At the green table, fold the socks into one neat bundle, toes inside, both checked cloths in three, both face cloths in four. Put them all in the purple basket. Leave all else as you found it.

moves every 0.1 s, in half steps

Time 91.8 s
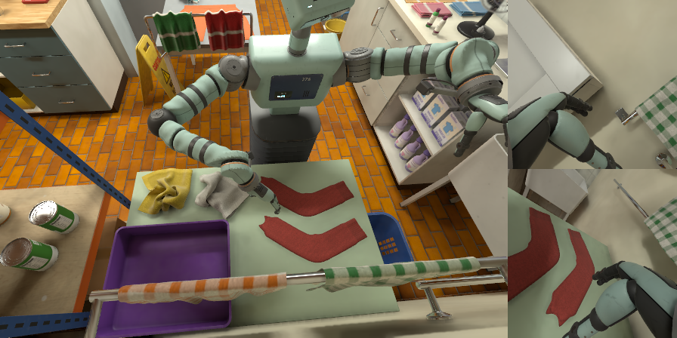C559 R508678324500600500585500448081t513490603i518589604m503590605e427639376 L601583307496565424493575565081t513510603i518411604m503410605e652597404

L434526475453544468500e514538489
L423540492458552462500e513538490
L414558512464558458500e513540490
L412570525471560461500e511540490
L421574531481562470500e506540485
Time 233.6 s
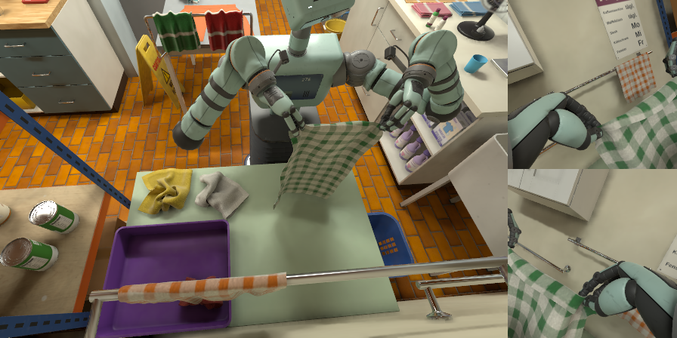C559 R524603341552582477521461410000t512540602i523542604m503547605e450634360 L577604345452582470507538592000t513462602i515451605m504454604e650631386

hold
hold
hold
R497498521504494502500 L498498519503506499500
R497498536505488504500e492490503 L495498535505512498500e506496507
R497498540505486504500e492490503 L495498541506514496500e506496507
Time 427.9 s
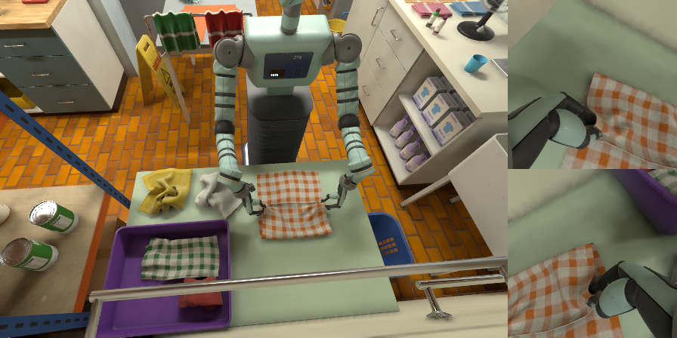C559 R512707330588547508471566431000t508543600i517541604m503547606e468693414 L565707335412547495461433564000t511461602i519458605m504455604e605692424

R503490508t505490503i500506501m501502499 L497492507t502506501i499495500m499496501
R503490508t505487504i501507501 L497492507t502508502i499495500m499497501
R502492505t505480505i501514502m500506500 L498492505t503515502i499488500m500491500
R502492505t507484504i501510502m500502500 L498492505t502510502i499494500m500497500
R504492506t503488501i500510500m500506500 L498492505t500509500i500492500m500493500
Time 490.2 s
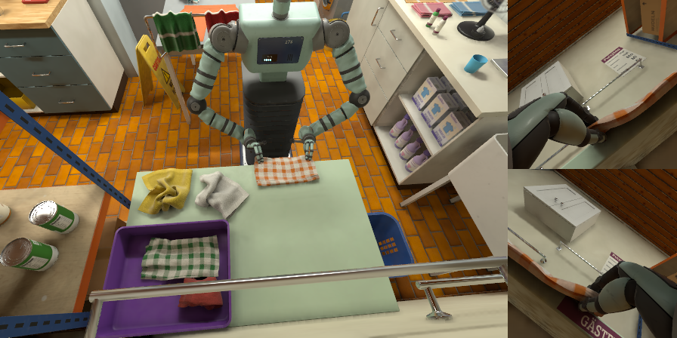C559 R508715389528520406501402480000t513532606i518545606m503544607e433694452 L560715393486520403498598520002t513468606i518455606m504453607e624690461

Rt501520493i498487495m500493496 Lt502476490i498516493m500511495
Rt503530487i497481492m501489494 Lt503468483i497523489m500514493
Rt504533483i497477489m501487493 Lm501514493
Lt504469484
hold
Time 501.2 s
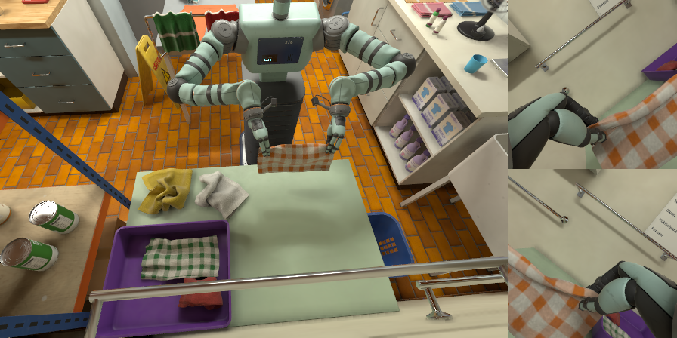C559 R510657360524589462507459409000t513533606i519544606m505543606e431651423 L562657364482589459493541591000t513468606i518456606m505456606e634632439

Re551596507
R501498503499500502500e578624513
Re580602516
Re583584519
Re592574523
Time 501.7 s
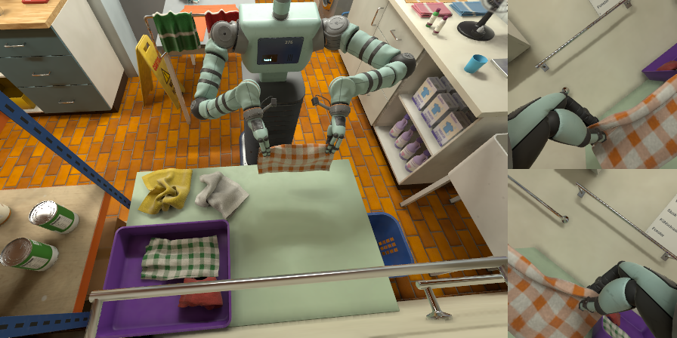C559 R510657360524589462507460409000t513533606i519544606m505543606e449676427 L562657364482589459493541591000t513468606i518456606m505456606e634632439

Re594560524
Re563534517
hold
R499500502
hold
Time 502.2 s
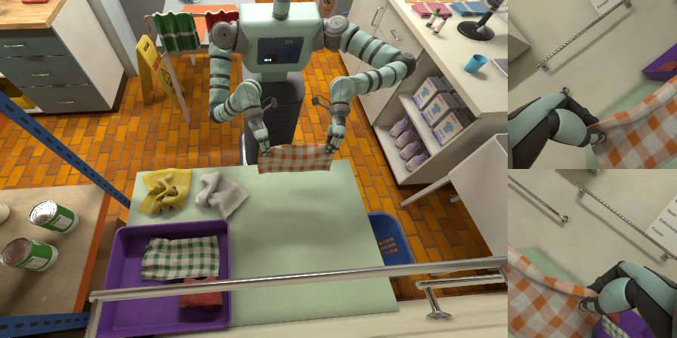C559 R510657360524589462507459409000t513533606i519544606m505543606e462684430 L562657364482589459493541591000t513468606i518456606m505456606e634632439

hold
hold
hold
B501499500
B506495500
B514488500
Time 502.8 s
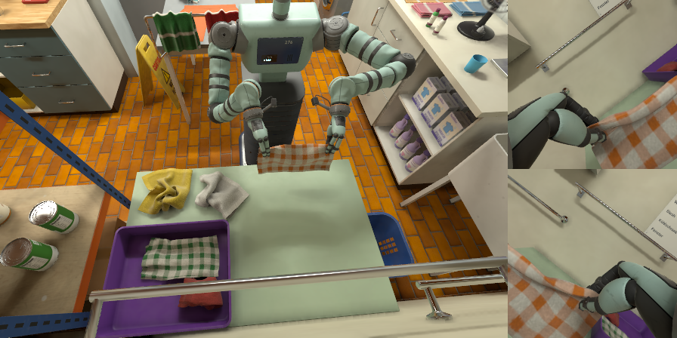C559 R509657359523589461507459409000t513533606i519544606m505543606e461684429 L561657363482589458493541591000t513468606i518456606m505456606e633632438

B521481500
B528475500
B535469501
B540464501
B544461500
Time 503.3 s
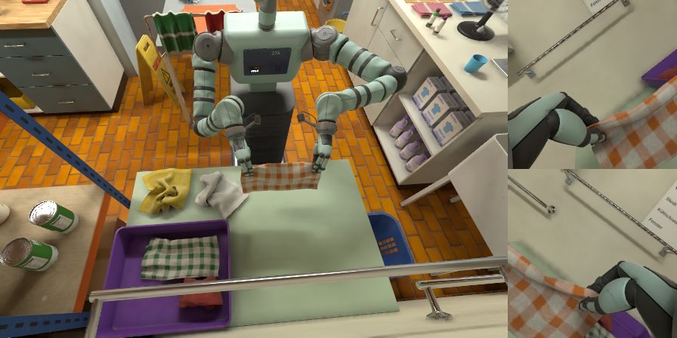C559 R494657338523589462507459409000t513533606i519544606m505543606e447684411 L546657342482589459493541591000t513468606i518456606m505456606e620632420

B547459500
B549457501
B549457501
B548458501
B545460500
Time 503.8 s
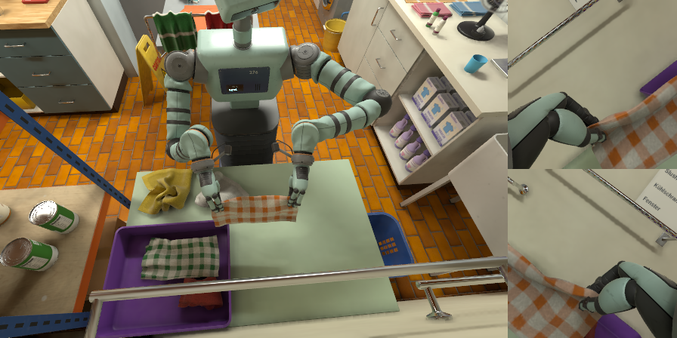C559 R472657309524589462508459409000t513533606i519544606m505543606e426684382 L524657314483589459493541591000t513468606i518456606m505456606e598632392

B541463500
B537467500
B531473500
B524479501
R504496506 B516486501
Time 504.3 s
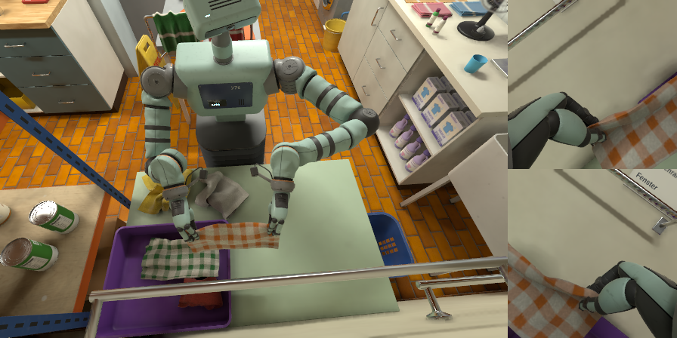C559 R458658291524589462508459409000t513533606i519544606m505543606e411684362 L510657295483590459493540591000t513468606i518456606m505456606e583632372

B508493500
hold
hold
hold
hold
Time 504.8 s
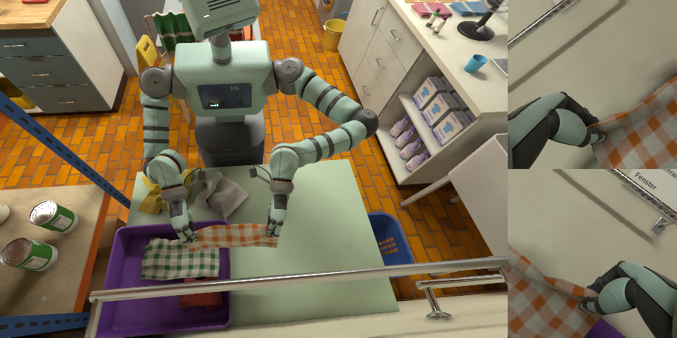C559 R458657290524589462508459409000t513533606i519544606m505543606e409684360 L510657294483589459493541591000t513468606i518456606m505456606e582632370

hold
L499498502
hold
hold
hold
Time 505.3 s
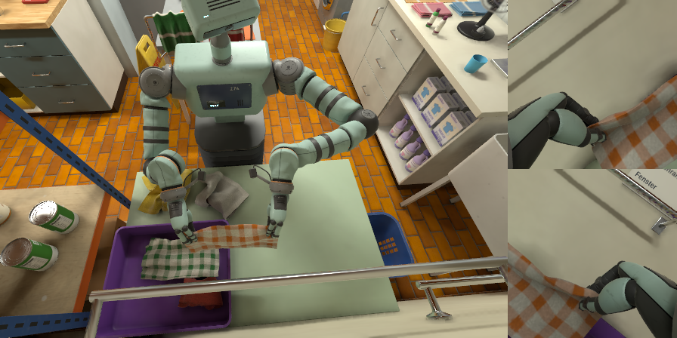C559 R458657290524589462508459409000t513533606i519544606m505543606e409684360 L510657294483589459493541591000t513468606i518456606m505456606e582632370

hold
hold
hold
hold
hold
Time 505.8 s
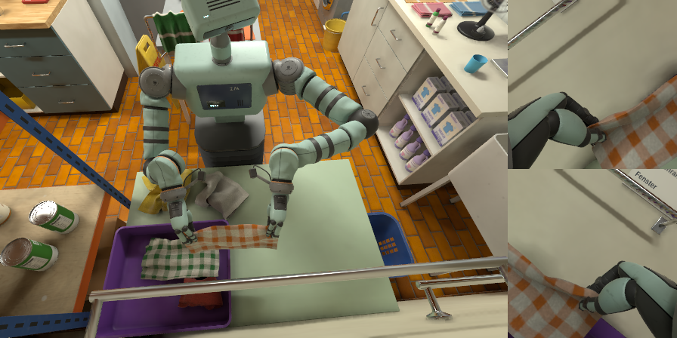C559 R458657290524589462508459409000t513533606i519544606m505543606e409684360 L510657294483589459493541591000t513468606i518456606m505456606e582632370

hold
hold
hold
hold
hold
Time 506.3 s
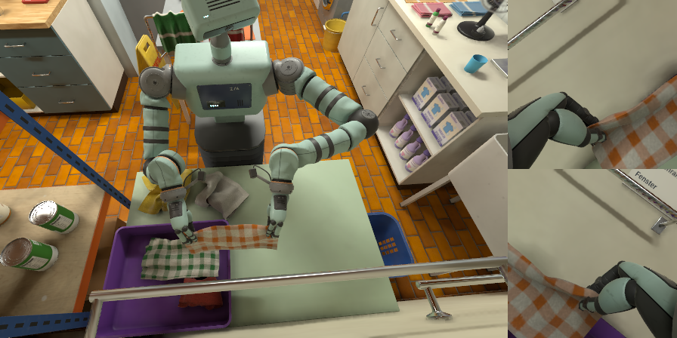C559 R458657290524589462508459409000t513533606i519544606m505543606e409684360 L510657294483589459493541591000t513468606i518456606m505456606e582632370

hold
hold
R497498501 L497498501
R480498496 L480498496
R464498488 L464500488501500498500
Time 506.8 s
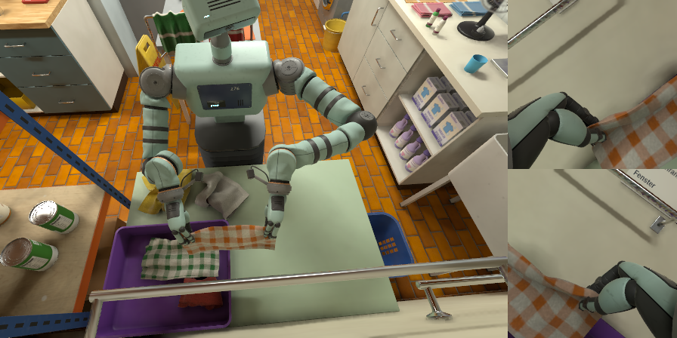C559 R455657289524589462508459409000t513533606i519544606m505543606e408684360 L507657293483589459493540591000t513468606i518456606m505456606e580632368

R456500485499502502500 L456500485
R456500485 L456498485499500497500
R457500488 L458498486
R457498488501502503500 L457498488
R457498488 L457498488498498499500
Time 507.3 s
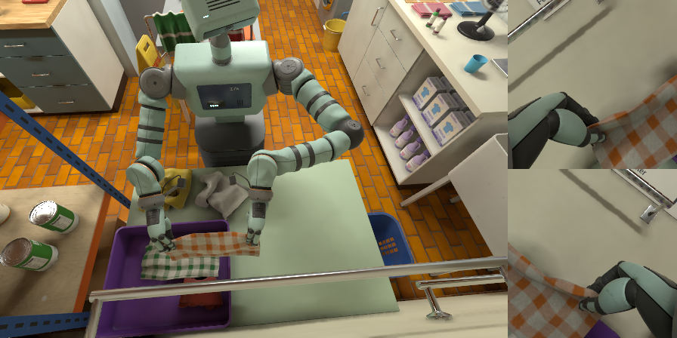C559 R443657285522590462507460409000t513533606i519544606m505543606e401683360 L495657289484590459493541591000t513468606i518456606m505456606e569633361

R458500486499502502500 L457500488499498497500
R458500486 L458500486
R459498488499500502500 L458498486e458494481
R457500488 L457500488499500497500
R456502487499502502500 L455502489
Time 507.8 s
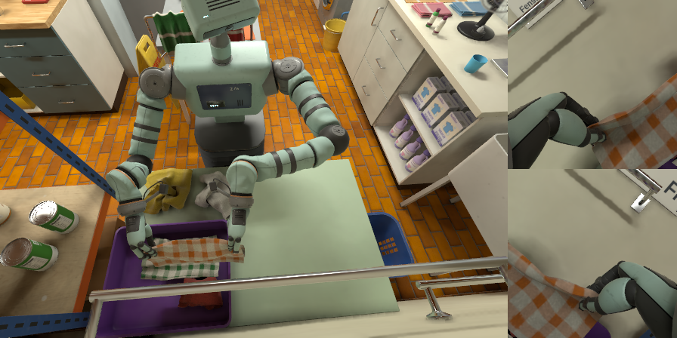C559 R432657281520590461507459409000t513533606i519544606m505543606e394681361 L484657285486590459493541591000t513468606i518456606m505456606e557633355

R451506487 L451506487
R450510484498502504500 L449508486499498497500
R450510484 L449510486
R453512488501502503500 L454512486
R459514488501502503500 L459514488499500497500
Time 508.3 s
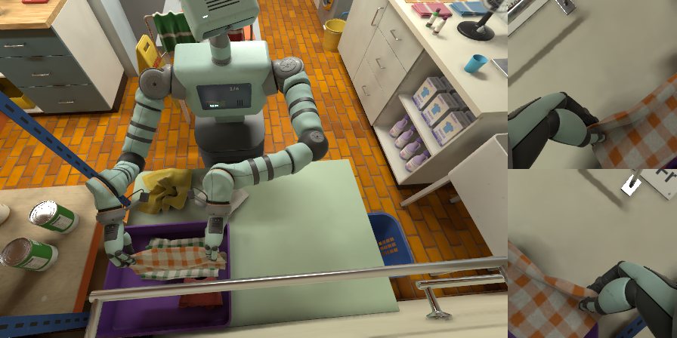C559 R417661276517590461507460409000t513533606i519544606m505543606e387680364 L469661280489590459493541591000t513468606i518456606m505456606e542635352

R465516489 L465516491
R473516492498500504500 L473516492499498497500e464500497
R480518496498502504500 L481516494
R488520497 L488520497
R496522498499500502500 L494522499501500498500
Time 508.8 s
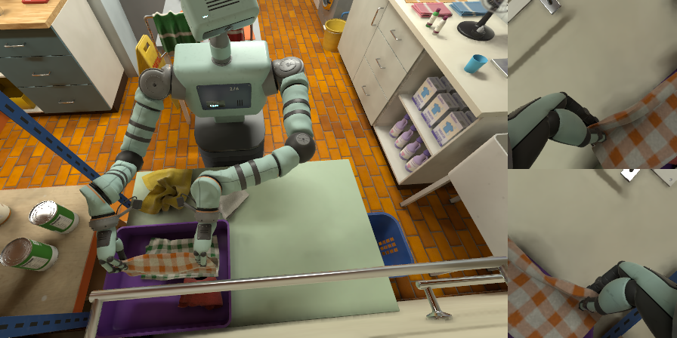C559 R411667273515591460507459409000t513533606i519544606m505543606e384682366 L463666277491591459493541591000t513468606i518456606m505456606e533636351

R498524499 L498526499
R498528499499502502500 L498528499
R500532500 L500530500498500499500
R502530501 L502530501499498497500
R501518503501500503500 L501518503
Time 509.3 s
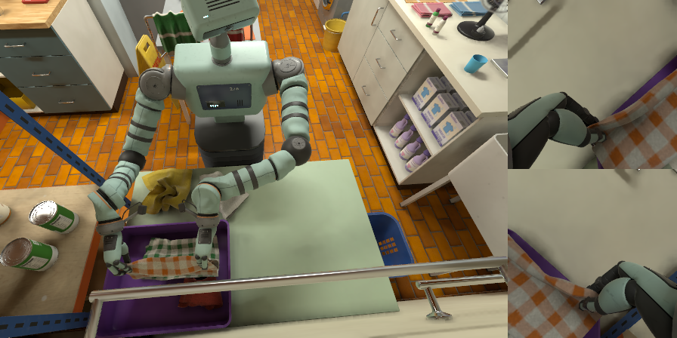C559 R410674273514591460507459409000t513533606i519544606m505543606e384685369 L463674277493591459493541591000t513468606i518456606m505456606e531641351

hold
R501498503500500500500
hold
hold
hold
hold
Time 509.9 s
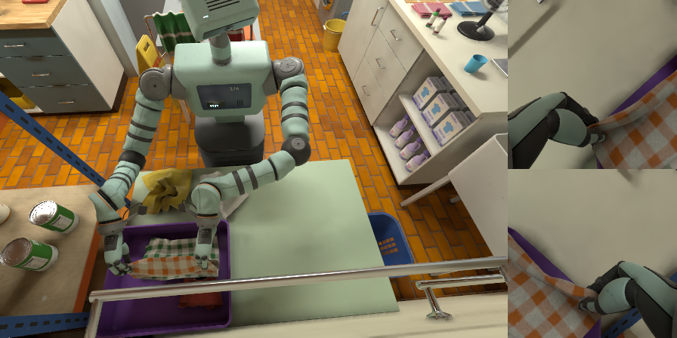C559 R410675273513591460507459409000t513533606i519544606m505543606e384685370 L463675277493591459493541591000t513468606i518456606m505456606e531641351

R501504498 L501506498
R502510496 L502512496502500501500
R502514496502500501500 L502514496
R501514498 L503514497
R500512500 L502514501502500501500
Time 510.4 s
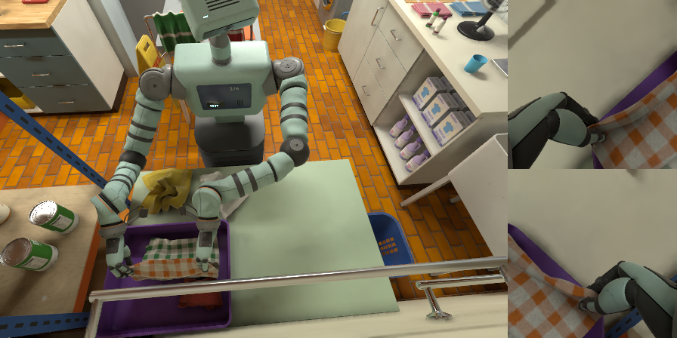C559 R411678272513591461507460409000t513533606i519544606m505543606e384686370 L463678276493591460493540591000t513468606i518456606m505456606e530643351

R501514503502500501500 L501514503
R501514507504500500500 L501514507503500499500
R500514511506500501500 L500514511505500498500
R500514520505500502500 L498514519507500499500e500500500
R499514526505500502500 L499516526506500501500e504500500
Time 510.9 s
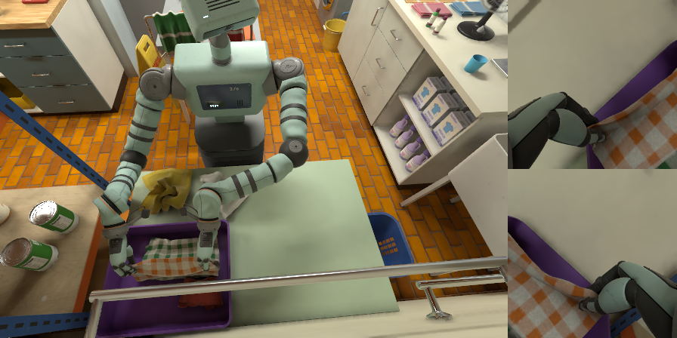C559 R410683274512593465507464407000t513533606i519544606m505543606e384687372 L462682278493593464493536593000t513468606i518456606m505456606e530644352

R499514526505502502500 L499514526506500501500
R499516526505502502500 L499514526507498499500
R500516524508500501500 L499516526507498499500
R498516523510500502500 L498518523509500500500
R498518523510500502500 L499518522512500499500
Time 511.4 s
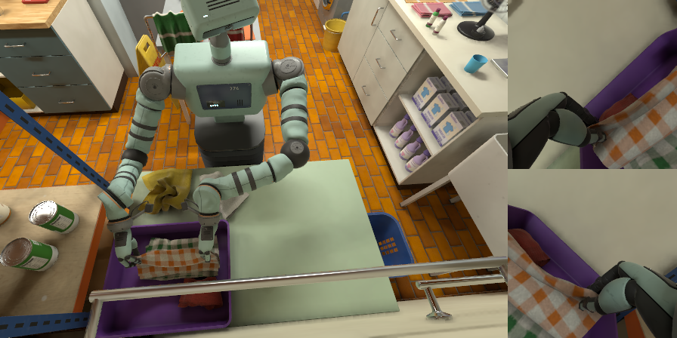C559 R410687281510595471507470405000t513533606i519544606m505543606e383690376 L462687285494595470493530595000t513468606i518456606m505456606e531646352

R501518522510500502500 L500518524512500499500
R499518522510500502500 L500518524511500500500
R498520523510500502500 L499520522511500500500
R499518522513500501500 L500518520511500500500
R501518518513500501500 L498518519511500500500
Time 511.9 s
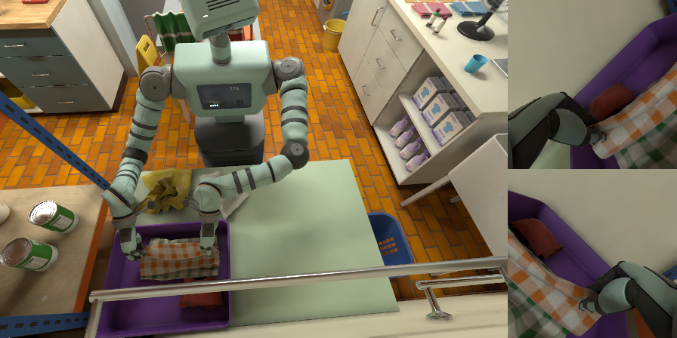C559 R409693287509598481507480402000t513533606i519544606m505543606e382691378 L462693291494598480493520598000t513468606i518456606m505456606e531649352

R501518518510500502500 L499518517509500500500
R499516517510500502500 L499518517510500498500
R500516515510500502500 L499516517512500499500
R501518513510500502500 L500516515511500500500
R499518513510500502500 L501516513511500500500
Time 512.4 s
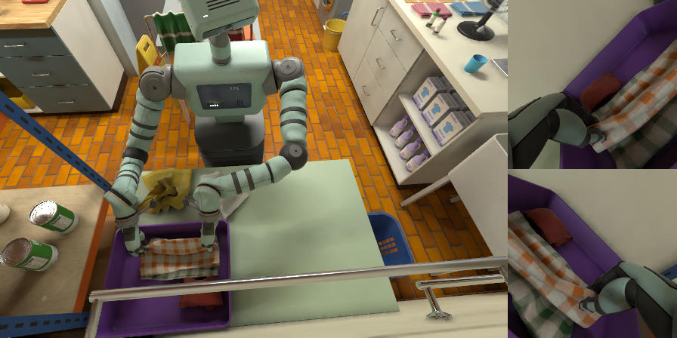C559 R409699291507599490508490401000t513533606i519544606m505543606e382692379 L461698295495599489493510599000t513468606i518456606m505456606e531651353

R499516513510500502500 L501516513511500500500
R501516512510500502500 L500516511509500500500
R502514510510500502500 L500516509509500500500
R501508507 L501510507
L500502504502500501500
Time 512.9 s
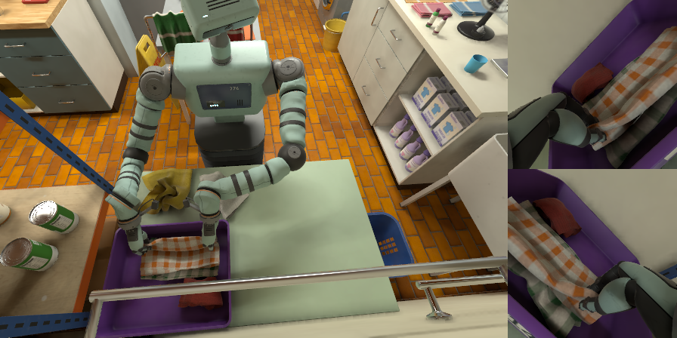C559 R409703294505600499508498400000t513533606i519544606m505543606e382692379 L461703297495600498493502600000t513468606i518456606m505456606e530653353

hold
hold
hold
R501480494494500499500 L501480494494500499500e502486496
R499462487487500499500 L501464487487500499500e502480495
R499458487486500498500 L502460486485500500500e504480495
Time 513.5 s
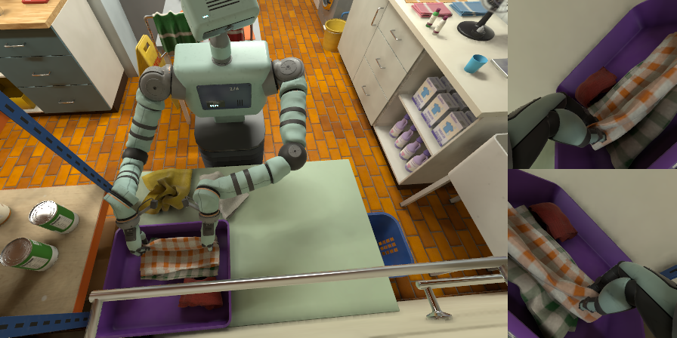C559 R409699292506600494508494401000t513533606i519544606m505543606e381692378 L461699296495600493493506600000t513468606i518456606m505456606e530650353

R502460486486500498500 L502460486485500500500
R501462483486500498500 L501460483485500500500
R501462483484500497500 L502462481487500501500
R502464481484500497500 L502466481487500501500
R502466481486500498500 L502466481485500500500
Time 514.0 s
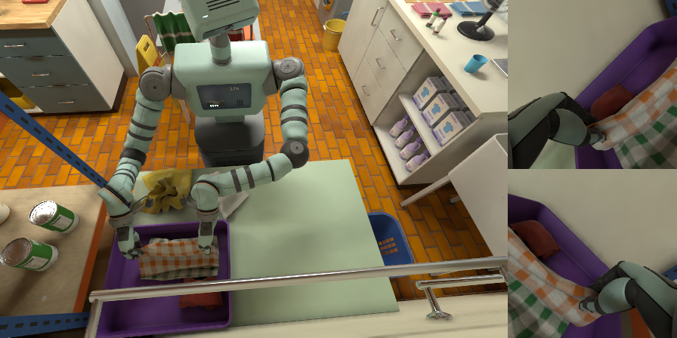C559 R409688286508598480508479402000t513533606i519544606m505543606e381689376 L461688290495598480493520598000t513468606i518456606m505456606e531646352

R503466479487500499500 L503464479485500500500
R502464477488500497500 L503464477487500501500
R502464477488500497500e510490483 L504464476488500501500
R502462475487500499500e513490482 L502464475488500501500
R503466473487500499500 L503466473487500499500
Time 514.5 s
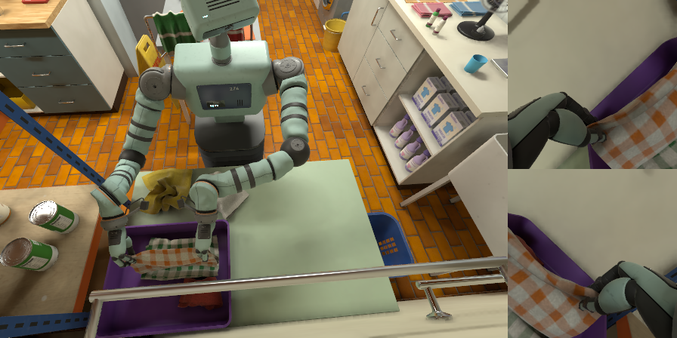C559 R409679279510595469507468405000t513533606i519544606m505543606e383686371 L462679282494595468493532595000t513468606i518456606m505456606e530642351

R503470473487500499500 L502470475487500499500
R502478477488500497500 L502478477488500501500
R503486479488500497500 L503486479488502501500
R502492481492500499500 L504492480491502500500
R502498481496500500500 L504496482
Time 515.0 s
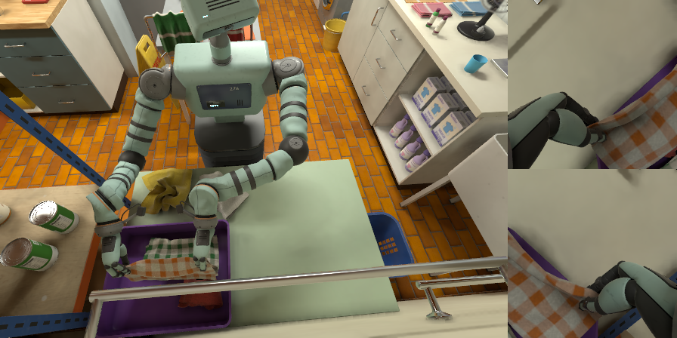C559 R410674272512591461507460409000t513533606i519544606m505543606e384684368 L462674276494591459493540591000t513468606i518456606m505456606e529640351

R504498482 L504500482497500501500
R503498484496500498500 L503500484496500500500
R502500486 L502500486
R501500487498498499500 L501500487497500501500
R501500492498498499500 L501500492497500503500
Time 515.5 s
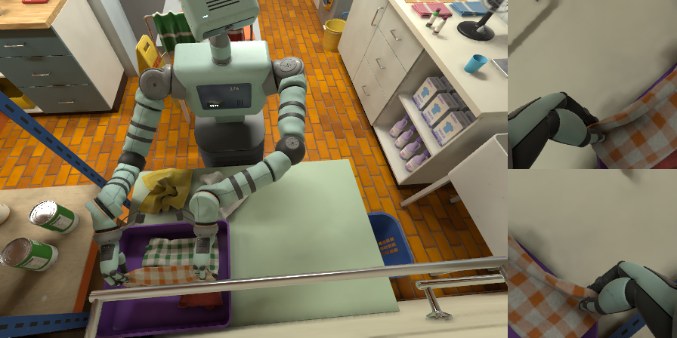C559 R410674266513590459507458410000t513533606i519544606m505543606e386682366 L462674270494590457493542590000t513468606i518456606m505456606e526641351

R502500496496500498500 L502500496e500496500
R500504500 L503504499e500496500
R499506502500500500500 L502508501
R501510503 L501510503
R501514503502500501500 L501514503
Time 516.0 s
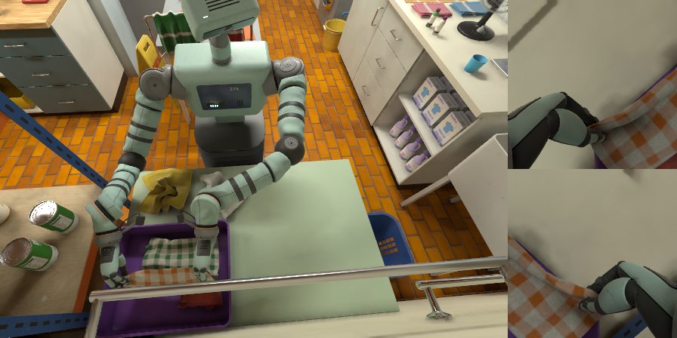C559 R410676265514590458507457410000t513533606i519544606m505542606e386683366 L462676269493590456493543590000t513468606i518456606m505456606e526641351

R501516503 L501516503502500501500
R502516505502500501500 L500516504
R502516510504500500500 L500516511504500500500
R502514516506500501500 L501514518507500499500
R499514526507500503500 L499512526507500499500
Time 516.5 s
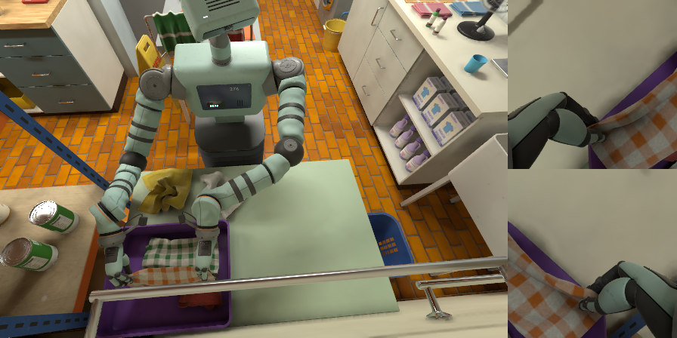C559 R410681267513591461507460409000t513533606i519544606m505543606e386685368 L462681271493591459493540591000t513468606i518456606m505456606e526643352

R499514532507502503500 L499514532507500499500
R498514534508502501500 L498516534507500499500
R499514532508500501500 L498516534509500500500
R498516530508500501500 L498516530509500500500e506502501
R499516528508500501500 L499518526509500500500
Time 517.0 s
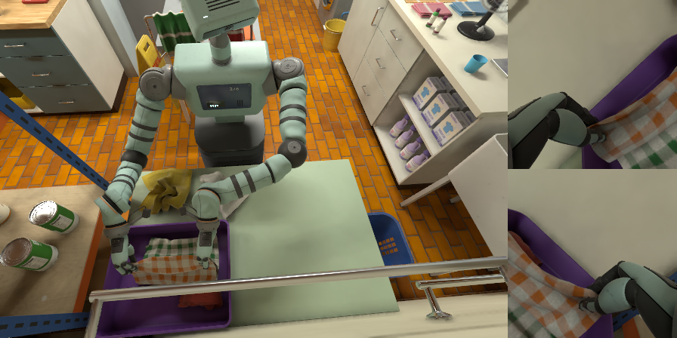C559 R409685276511594468507467406000t513533606i519544606m505543606e384688373 L462685279494594466493533594000t513468606i518456606m505456606e529645352

R499518526508500501500 L499518526509498500500
R499518526510500502500 L499518528509498500500
R499518526510500502500 L499518526509500500500
R498520523510500502500 L498518523511500500500
R499518522510500502500 L498518523511500500500
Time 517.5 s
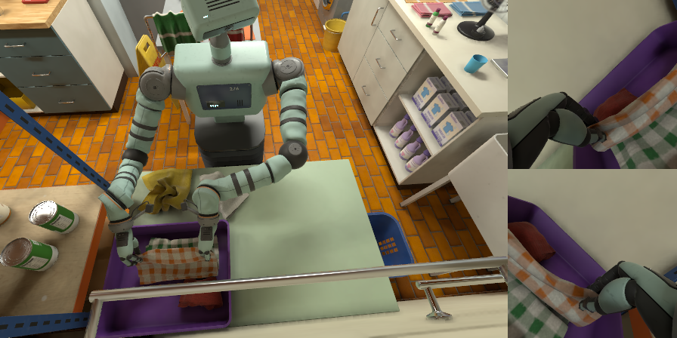C559 R409691282509597476507475403000t513533606i519544606m505543606e383691376 L461691286494597475493525597000t513468606i518456606m505456606e530648352

R499518522508500501500 L498520523510500498500
R499518522510500502500 L500518520510500498500
R500516520510500502500 L500516520511500500500
R501516518510500502500 L500516520511500500500
R501516518510500502500 L501518518511500500500
